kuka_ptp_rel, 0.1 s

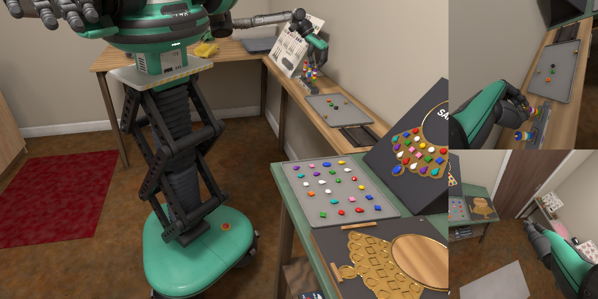R joints 66 111 -33 127 103 -76 25, 342 -378 1263, 0 0 -100, 100 0 0, 30, tips 55 104 74, 27 143 97, 5 153 102, -18 145 97, -40 123 85. L joints -46 29 67 97 77 -65 -40, 155 654 918, 0 0 -100, -98 -21 0, 3, tips 14 -36 124, 21 -59 126, 4 -51 124, -13 -50 122, -28 -52 110. Torso joints 353. Base. Camera 799 -507 1334, -62 57 -55, 70 72 -4

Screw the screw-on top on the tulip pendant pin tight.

R: GRIP(29.4)
L: PTP_REL {A1 0.34, A2 1.27, A3 -0.04, A4 -2.01, A5 2.29, A6 -1.76, A7 -4.59}
L: GRIP(0.0)
